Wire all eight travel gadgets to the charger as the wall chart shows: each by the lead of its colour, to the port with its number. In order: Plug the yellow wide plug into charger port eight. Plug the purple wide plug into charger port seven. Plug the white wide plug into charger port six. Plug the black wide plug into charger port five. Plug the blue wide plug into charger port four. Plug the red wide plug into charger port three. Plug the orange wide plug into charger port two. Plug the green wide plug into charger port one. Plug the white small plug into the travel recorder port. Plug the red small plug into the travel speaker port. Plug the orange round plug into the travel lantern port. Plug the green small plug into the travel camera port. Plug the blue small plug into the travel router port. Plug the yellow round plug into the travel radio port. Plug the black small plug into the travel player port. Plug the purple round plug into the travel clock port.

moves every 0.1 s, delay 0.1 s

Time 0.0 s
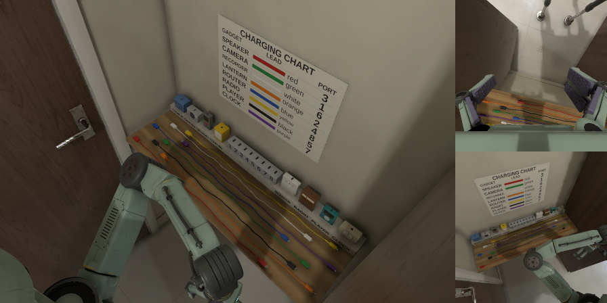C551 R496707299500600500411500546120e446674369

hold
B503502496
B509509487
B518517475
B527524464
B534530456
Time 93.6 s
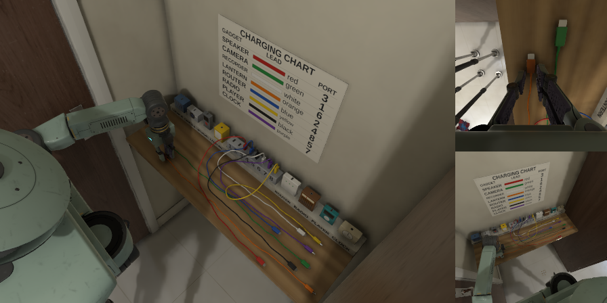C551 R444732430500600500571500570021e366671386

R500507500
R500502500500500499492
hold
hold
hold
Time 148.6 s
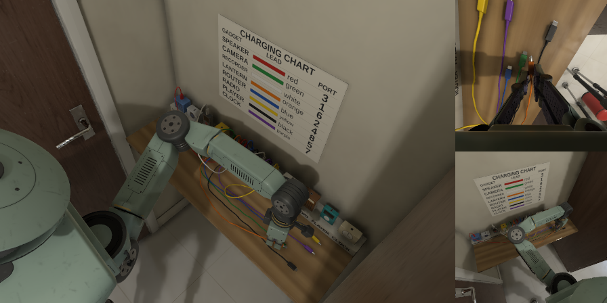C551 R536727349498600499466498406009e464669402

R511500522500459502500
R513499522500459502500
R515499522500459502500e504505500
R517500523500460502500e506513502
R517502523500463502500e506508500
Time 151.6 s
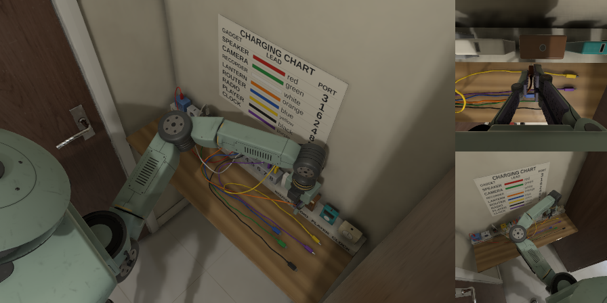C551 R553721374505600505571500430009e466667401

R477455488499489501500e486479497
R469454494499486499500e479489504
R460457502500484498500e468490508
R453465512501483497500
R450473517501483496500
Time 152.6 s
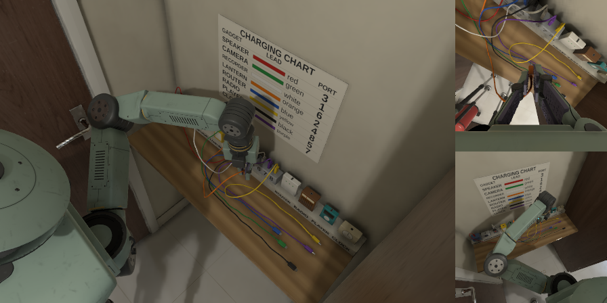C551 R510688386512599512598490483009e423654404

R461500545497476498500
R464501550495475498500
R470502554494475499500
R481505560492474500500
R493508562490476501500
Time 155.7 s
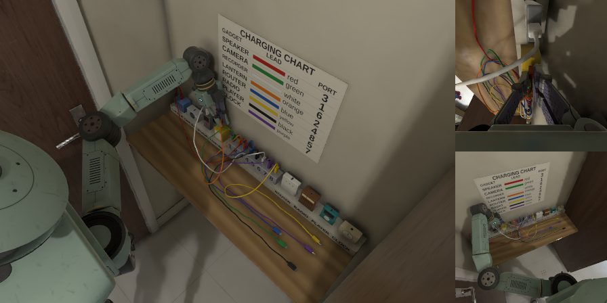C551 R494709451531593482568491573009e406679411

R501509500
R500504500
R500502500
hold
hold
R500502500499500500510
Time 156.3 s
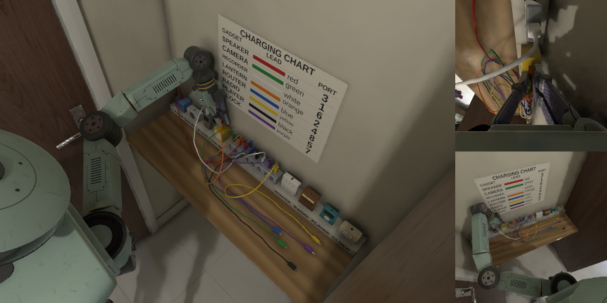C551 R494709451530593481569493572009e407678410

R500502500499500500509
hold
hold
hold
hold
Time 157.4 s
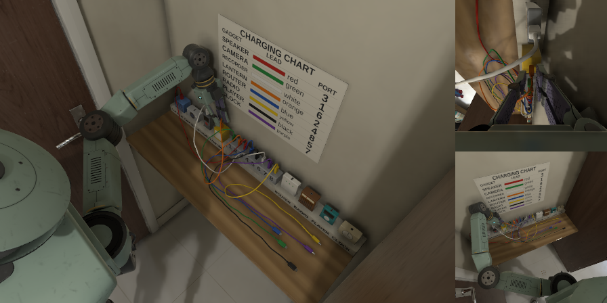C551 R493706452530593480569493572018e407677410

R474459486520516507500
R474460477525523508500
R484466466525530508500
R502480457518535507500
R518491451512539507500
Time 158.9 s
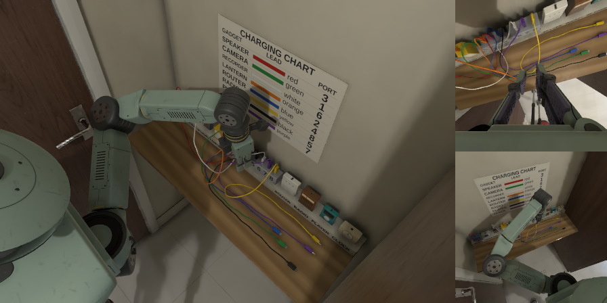C551 R512686387513598513536508407018e424659406

R525511467502541506500
R527516465501540506500
R531524461500540507500
R531531461499534507500e546509491
R530537463497526506500e539508490
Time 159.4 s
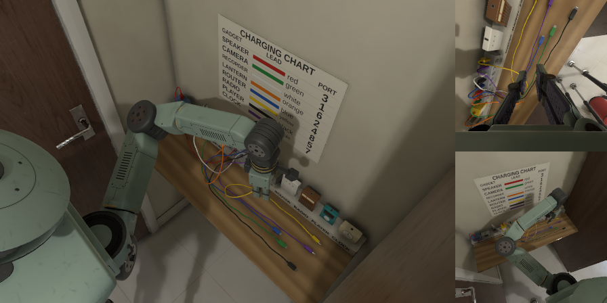C551 R527694367508599508458511410018e449664406

R526544468496519505500e535516492
R519551476496513504500e527524496
R512548485497508502500e517525500
R506539493498503501500
R502524498
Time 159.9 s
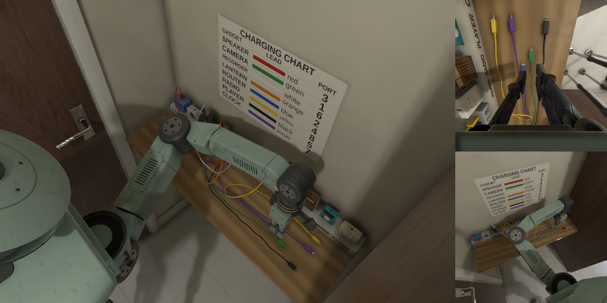C551 R539718352500600501430500429018e466673402

R500509500
R499502501
hold
hold
R502510499
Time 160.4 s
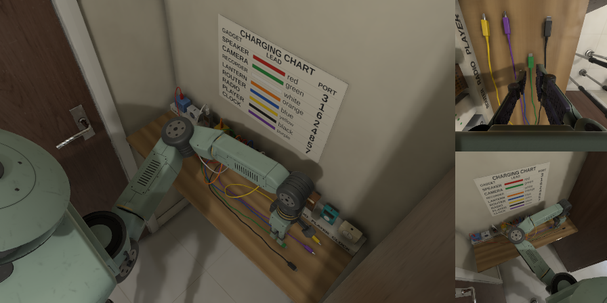C551 R540725352500600500429500429018e467676403

R503521497500499499500
R503522498
R501516499500499500500
R498510501
R497506503
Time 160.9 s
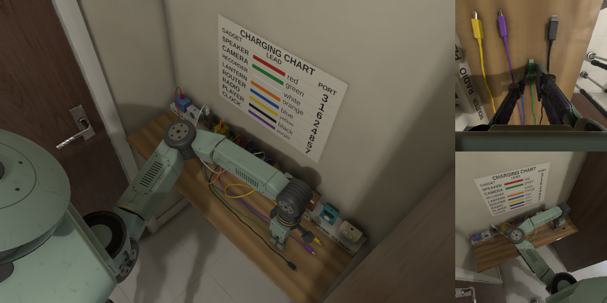C551 R541733351500600500430500428018e468680403

R497503503
R499501502500500500492
hold
hold
hold
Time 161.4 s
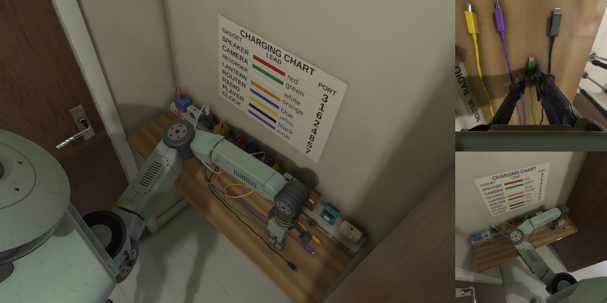C551 R540734352500600500431500428014e466681404

R500500500500500500496
hold
R500498500
R500489500500499500500
R500480502500496500500
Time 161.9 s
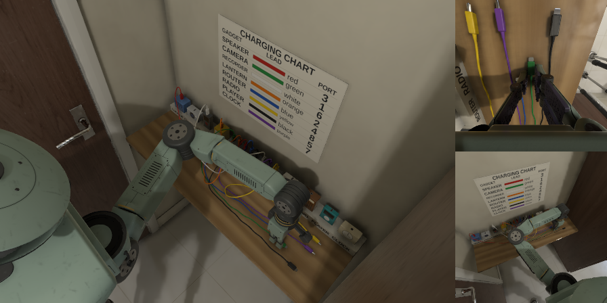C551 R540734352500600500431500428012e466681404

R499482508500484501500
R499491514500471501500
R500497517500464501500
R501498517500461501500
R502499516500460502500
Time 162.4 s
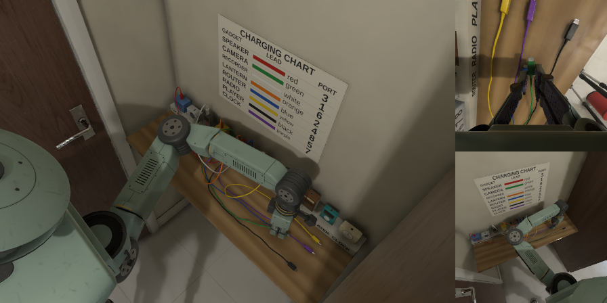C551 R540727356499600500456500410012e464675404

R504500516500460502500
R506500516500460501500
R508499517500459501500
R509499517500461501500
R510501516500465501500e501499499
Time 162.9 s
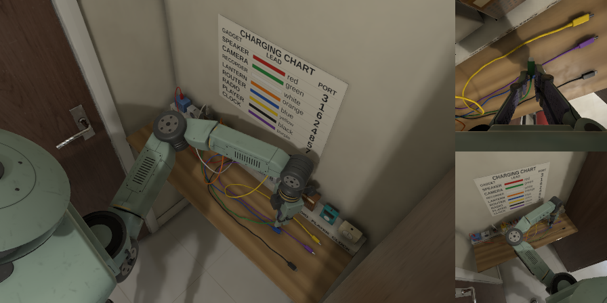C551 R542727365497600498531499405012e461670404

R509507514500476500500
R507513510500488500500
R504509505501495500500
R502503501
R500500500500500500500
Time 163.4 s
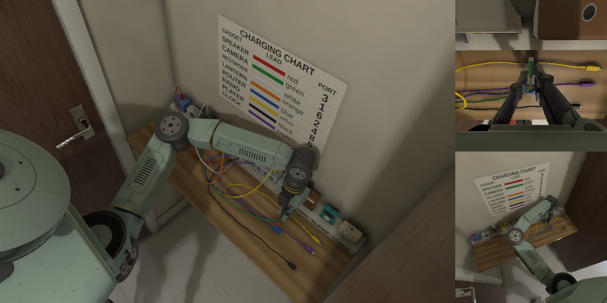C551 R546731373497600496571500429012e462672404

hold
hold
R503501502499500501500
R506502505
R507502506
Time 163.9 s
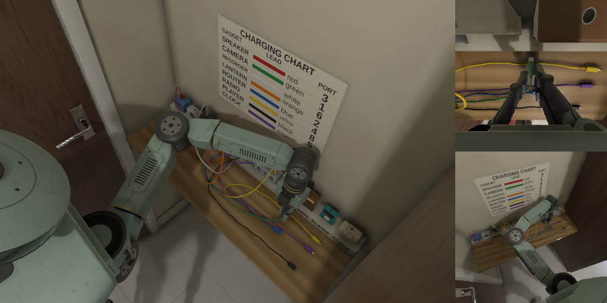C551 R547731373496600496571500429012e463672403

R505500505
R503498503
R502497502
R502495502
R502493503501499499500
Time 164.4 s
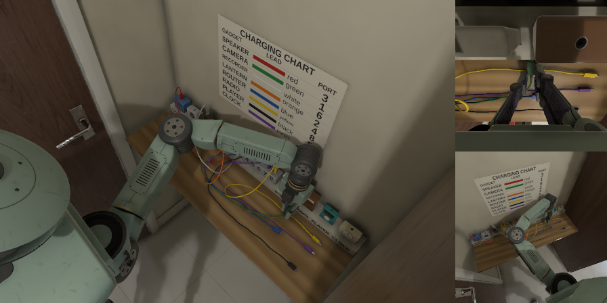C551 R549731375495600495570500429012e465673403

R503492503502499498500
R504492504503500497500
R505491506504500496500
R506490507505499495500
R507492508505499494500
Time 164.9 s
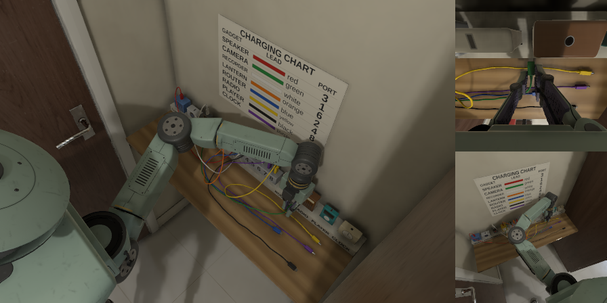C551 R549727375497600498570500429013e464670402

R506494508506500494500
R504497505504500496500
R501497501502499498490
R496490497
R490480492500498499500
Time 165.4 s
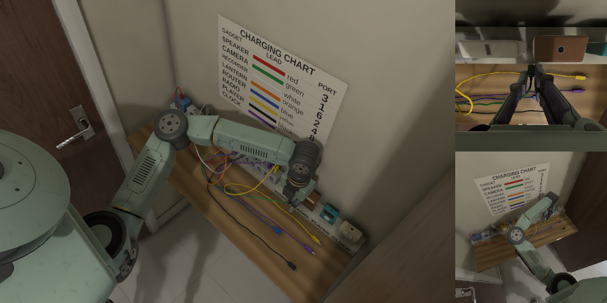C551 R551724377504600504571500429012e463667402

R483466488499494500500e491489500
R479456489499489500500e489491501
R471454493500486499500e479484501
R463457499501484498500
R456464507501483497500e459485505
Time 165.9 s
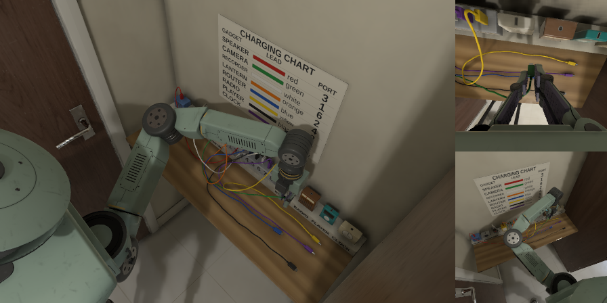C551 R541705373506600505581498441012e455661402

R451471513501482496500e455500511
R450479522501482496500e450503510
R452484529501483497500e447500505
R454489533500485498500e448504503
R456494537499486499500e449505500
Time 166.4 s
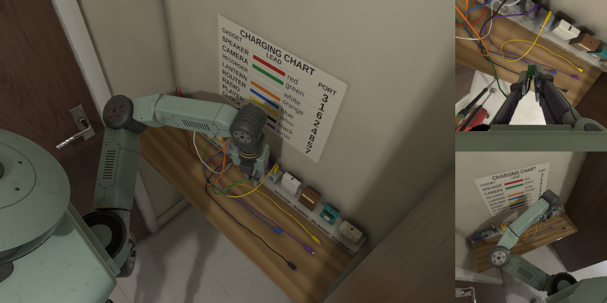C551 R516690381512599510595492469012e428657406

R458498542499486499500e449503495
R460499544499486499500
R460499544499487499500
R460500544499487499500
R460500544498487499500
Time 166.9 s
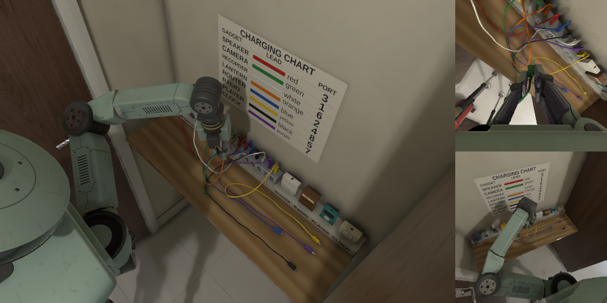C551 R492689403512599511599489495012e401662403

R461500543498487499500
R461501544499487500500e470497484
R462501546499487500500e474494484
R468502548497486499500
R476506552495484500500
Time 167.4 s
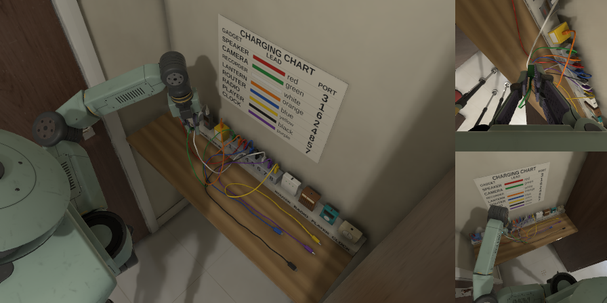C551 R470689427511599510597487520012e384664397

R487511557492482501500
R496514560490480501500
R504517558489481501500
R509519556489482501500
R512522549489483495500
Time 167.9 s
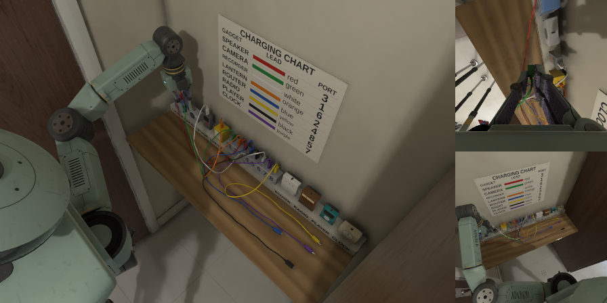C551 R463695458510599495584494553012e395666403

R513528544488484487500
R510529531491489487500
R507526517495494491500
R505515505498498496500
R502505501
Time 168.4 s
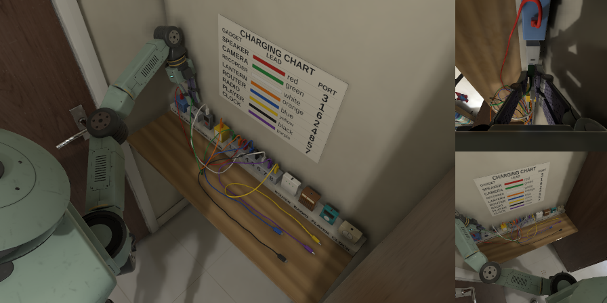C551 R467708478528594481569494572012e412677411

hold
hold
hold
hold
hold
R500503501494500493500
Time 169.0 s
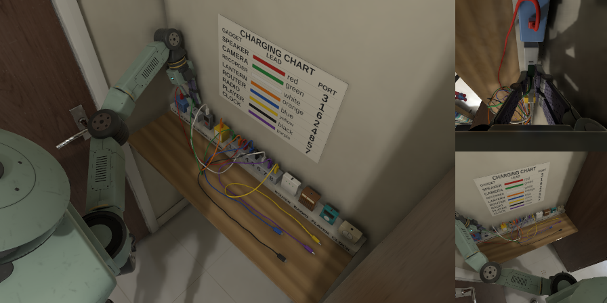C551 R467710478529594480569494572012e412677411

R499506501488500487500
R499508501491500491500
R500505501497500497500
R499500501500500500500
hold
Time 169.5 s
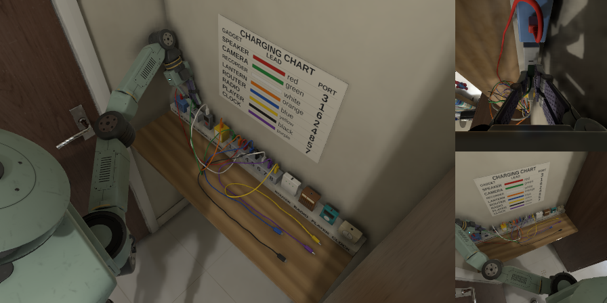C551 R467711478539587471568493573012e416681413

R500500500
hold
hold
R499501500502500502500
R499502500503499504500
R500502500
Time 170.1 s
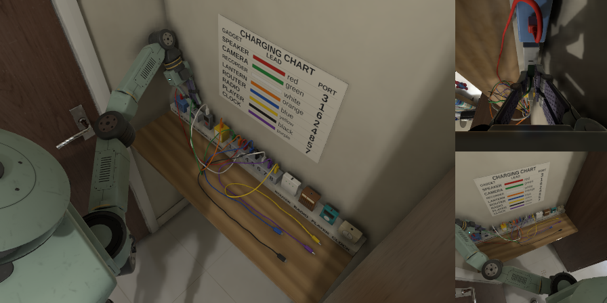C551 R467711478539588472568493573012e415681413

R501502500501500501500
R501504500
R500504500
R500505500
R500507500
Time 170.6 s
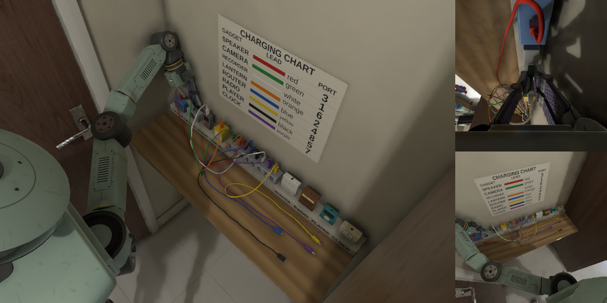C551 R467713478536590474568493573012e414681412

R501510500
R502513499
R502514499
R502517500
R502518499
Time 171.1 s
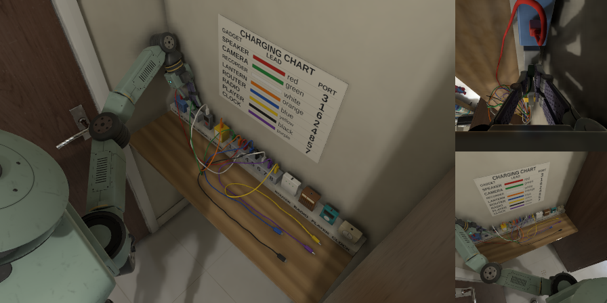C551 R467713478537589475568492573012e412682412

R503516499
hold
R502514499
R501508500
R500503500
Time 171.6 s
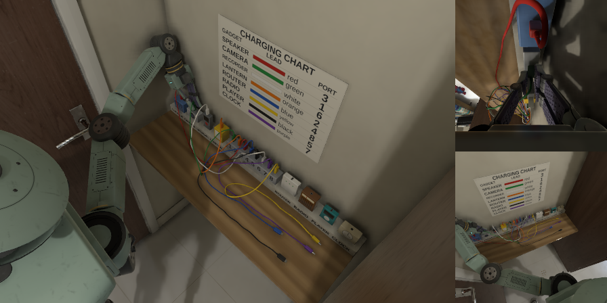C551 R467715478537589475568492573012e412682412

R500502500
R500501500
hold
hold
R500501500500500500510
R500501500500500500509
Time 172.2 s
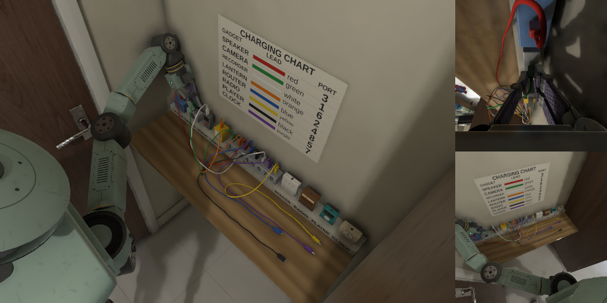C551 R467715478537589474568493573012e413682412

R500501500
hold
R499494499
R498483497
R490471498504503502500
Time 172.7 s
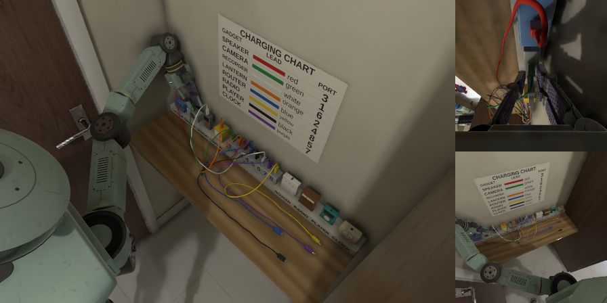C551 R467713478536589474568493573021e413682412

R478463500511507505500
R471457497519511507500
R471454487525515510500
R480459475526519511500
R495466462524526510500
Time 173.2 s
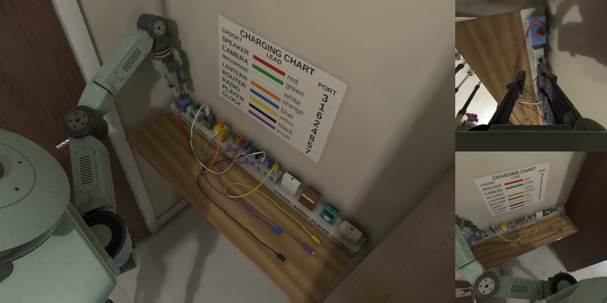C551 R455691474521598499582483554021e400668406

R511478454517530508500
R524491451510530505500
R532499448505531504500
R534502448503531504500e502504503
R534502449503531505500
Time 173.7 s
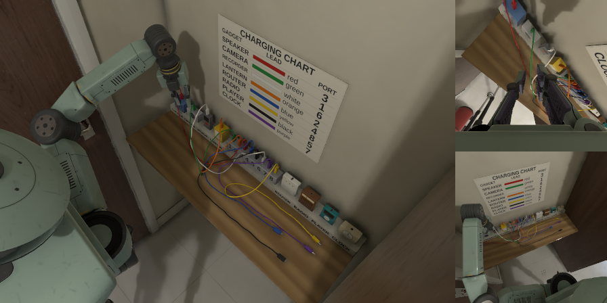C551 R465683448514598516599487498021e386661396

R534502449502531505500
R535502447502532504500
R535502448503531504500
R535503450503531504500
R537503451502531504500
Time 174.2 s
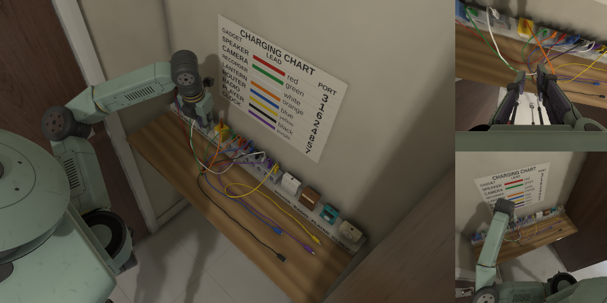C551 R483684420513598515582498443021e392660399

R538504451502532505500
R539505453503533505500
R541506454503534505500e547501511
R542507456502535505500
R541509458502534505500
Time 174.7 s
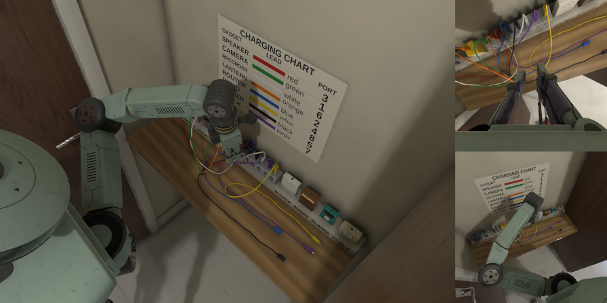C551 R505687395512598513533508406021e413658405

R541510458502534505500
R541513458501534505497
R540520459500533505500
R536529463498530506500
R529538469496525506500
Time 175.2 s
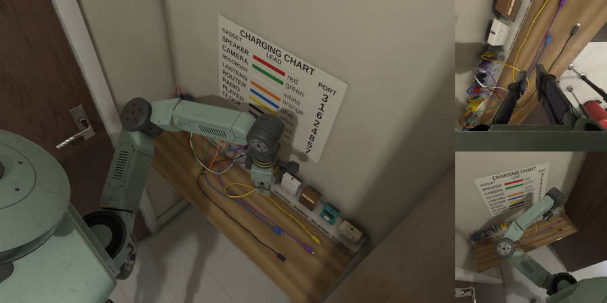C551 R528695372508599508469510406018e443660405

R523547476495519506500
R516552483496513504500
R509549490497508502500
R503538496
R501525499499501500500
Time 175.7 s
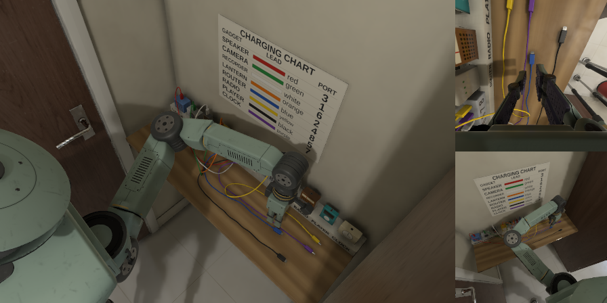C551 R537721362500600500443500418018e460673405

R500511500
hold
hold
hold
R500511501501502500500
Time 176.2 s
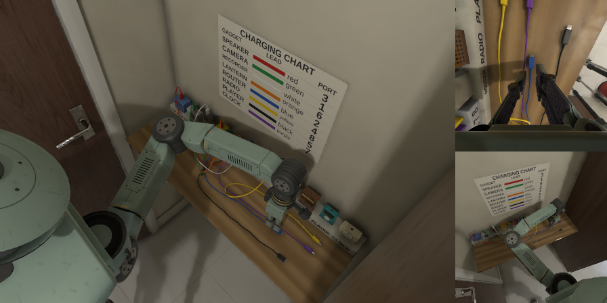C551 R537725362500600500443500418018e460676406

R499522501501505500500
R500522500500504500500
R500517500e500513503
R500509500
R500503500500500500492
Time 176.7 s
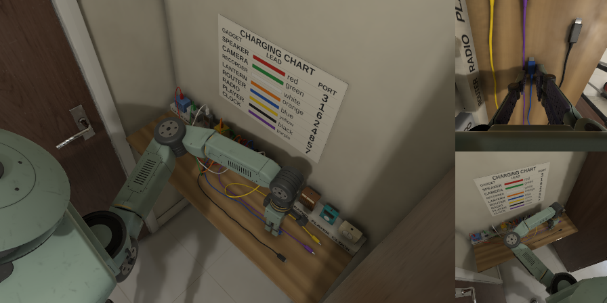C551 R537734362500600500439500421018e460681407

R500502500
hold
hold
R499502500500500500496
hold
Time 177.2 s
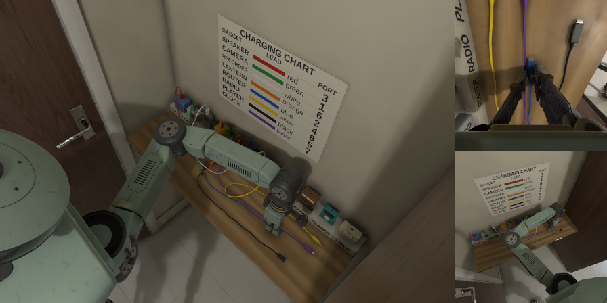C551 R538734362500600501439501421013e460682407

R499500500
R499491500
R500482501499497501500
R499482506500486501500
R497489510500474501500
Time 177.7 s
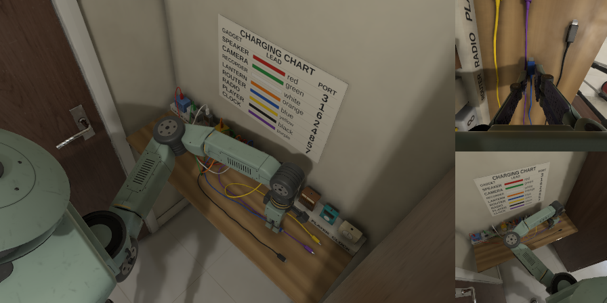C551 R537729363500600500442500418012e460680407

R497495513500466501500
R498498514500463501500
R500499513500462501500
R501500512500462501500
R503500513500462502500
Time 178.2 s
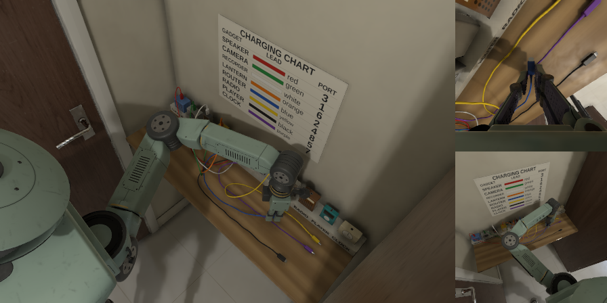C551 R536727370498600499505499400013e456675407

R505499513500462501500
R506499513500464501507
R506501514500466501505
R506507512500476501500
R506512509501488500500
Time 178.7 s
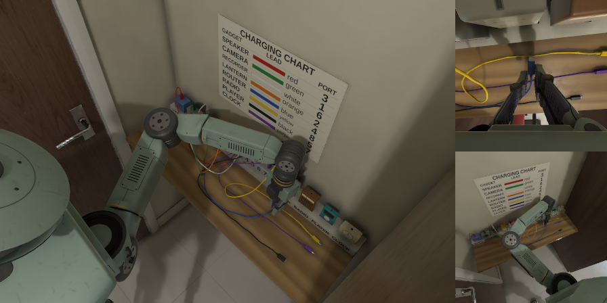C551 R539727377496600497566500425012e455671406

R504509504
R501504501500499500500
R500500500
hold
R501500500
R504500502
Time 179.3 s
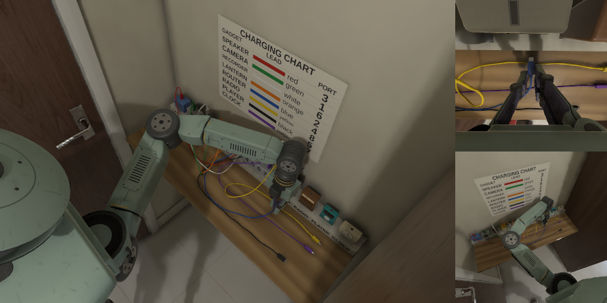C551 R540730379496600497571500430012e456672406

R506501505499501500500
R506501506
R505500505
R504498503
R502497502
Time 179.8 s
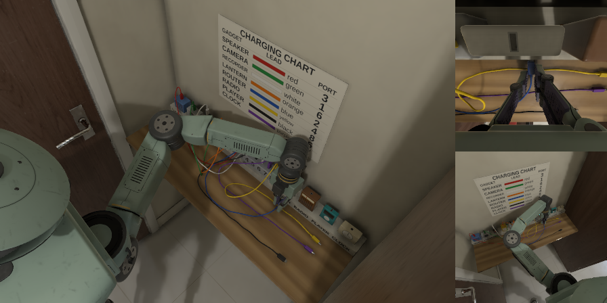C551 R543731381496600496570500429012e458673406

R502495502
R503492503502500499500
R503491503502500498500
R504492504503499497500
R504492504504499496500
